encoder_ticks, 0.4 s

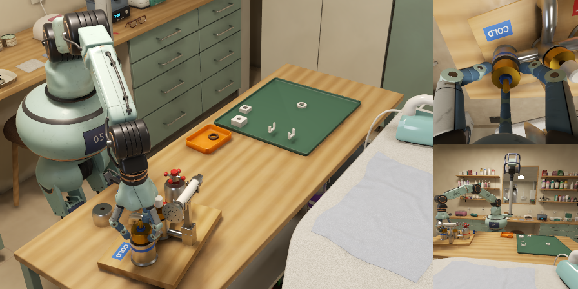R joints 30 57 56 3 63 -89, 575 -333 112, 0 0 -100, 53 85 0, 49, tips 0 -34 146, 28 17 146, -27 15 146. Torso joints 317. Base. Camera 1333 -1039 996, -51 67 -54, 81 59 -2
2388,2698,2680,2078,2770,1039,49,0,-34,146,28,17,146,-27,15,146,317,0,0,2048

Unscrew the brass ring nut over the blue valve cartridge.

2388,2697,2683,2077,2767,1595,44,0,-31,147,25,14,146,-25,14,147,317,0,0,2048
